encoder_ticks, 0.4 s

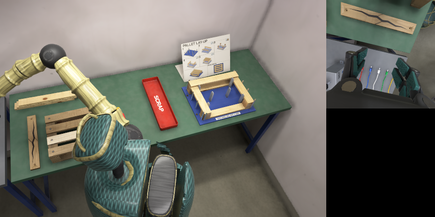R joints 126 30 36 90 -54 -62 12, 826 -237 230, -1 0 -100, -40 92 0, 77. Torso joints 723. Base. Camera -104 391 1568, 2 -59 -81, -99 -13 7
3487,2390,2460,3074,1431,1343,2186,77,723,0,0,2048

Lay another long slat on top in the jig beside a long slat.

3487,2389,2460,3074,1431,1343,2187,77,723,0,0,1895
